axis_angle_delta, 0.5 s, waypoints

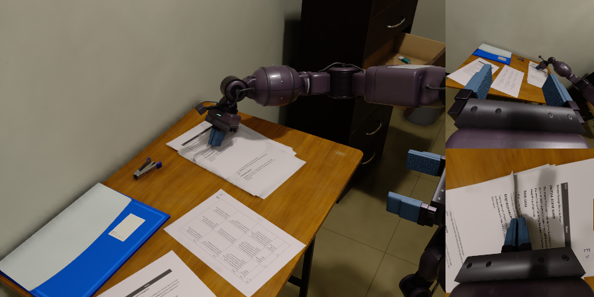R 832 -524 790, 42 28 -86, 56 -83 0, 2. L 648 137 1148, 69 -72 -7, -71 -69 15, 94. Camera 1065 647 1674, -17 -78 -61, -97 23 -2

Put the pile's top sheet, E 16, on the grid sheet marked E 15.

right position: 0.5 1.1 14.6; rotation: 0.81 0.59 0.00 1.5; gripper: 0.0
left position: 0.0 0.0 0.0
